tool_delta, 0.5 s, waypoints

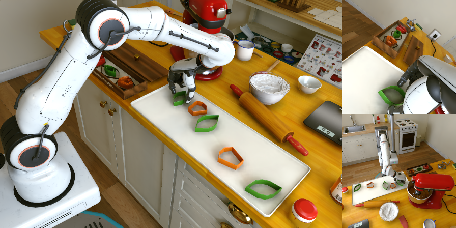R 79 707 908, 0 100 0, -67 0 74, 35, tips 21 28 176, 21 105 178, 9 62 105, -14 57 94, -30 56 85. Base. Camera 1649, 4 67 74, 100 -6 0

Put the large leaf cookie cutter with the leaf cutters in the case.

R500500500500500500493t500505500i500496500m500500500r500500499l500500500 B500500500
